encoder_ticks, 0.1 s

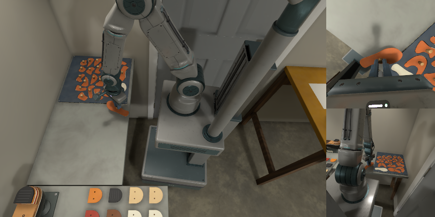R joints -5 27 -1 139 4 13 -54, 385 24 866, 0 1 -100, 81 -59 0, 11. Torso joints 551. Base. Camera 159 539 1687, -1 -55 -84, -99 -11 8
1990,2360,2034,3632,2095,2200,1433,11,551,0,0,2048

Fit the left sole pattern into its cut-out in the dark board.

2015,2361,2010,3627,2126,2205,1470,0,551,0,0,2048
